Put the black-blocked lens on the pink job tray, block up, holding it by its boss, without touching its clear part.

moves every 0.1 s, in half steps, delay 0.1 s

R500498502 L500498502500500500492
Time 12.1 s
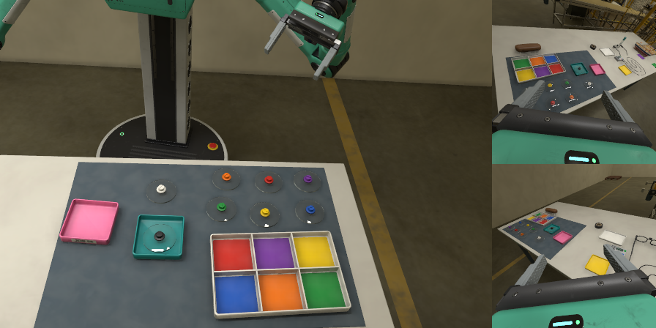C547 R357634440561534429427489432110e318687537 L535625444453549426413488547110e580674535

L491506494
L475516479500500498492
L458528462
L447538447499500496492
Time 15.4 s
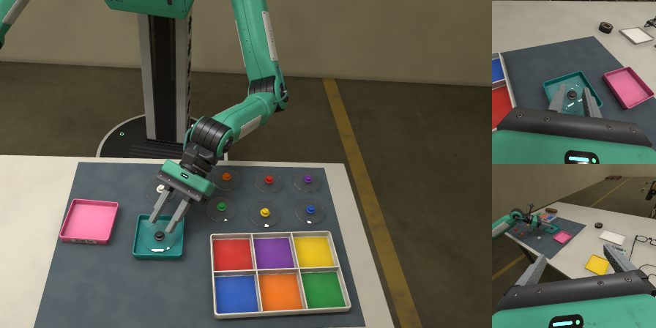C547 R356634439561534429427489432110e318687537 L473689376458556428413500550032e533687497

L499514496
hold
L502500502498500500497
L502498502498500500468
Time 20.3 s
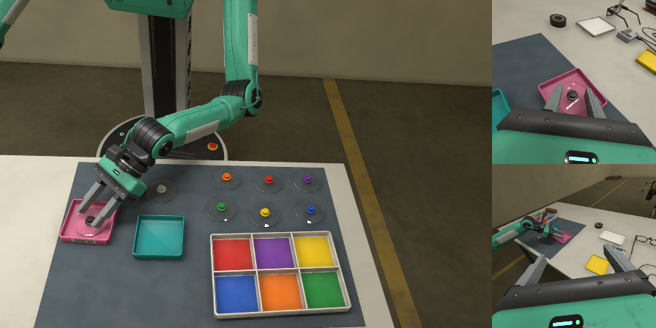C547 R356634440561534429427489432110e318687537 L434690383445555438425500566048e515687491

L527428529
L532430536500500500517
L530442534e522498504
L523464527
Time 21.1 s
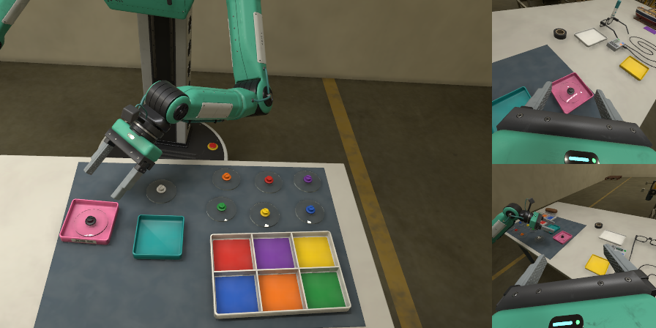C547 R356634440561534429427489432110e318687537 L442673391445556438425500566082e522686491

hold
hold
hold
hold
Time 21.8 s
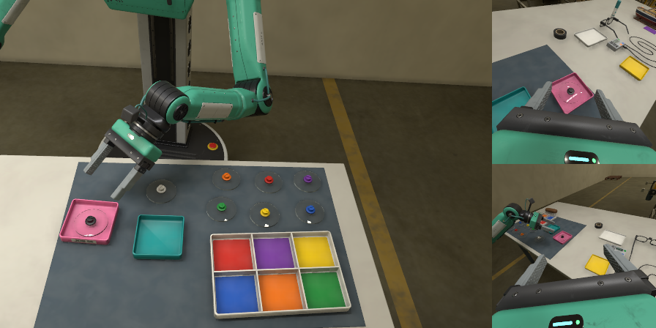C547 R356634440561534429427489432110e318687537 L442673391445555438425500566082e522686491

done
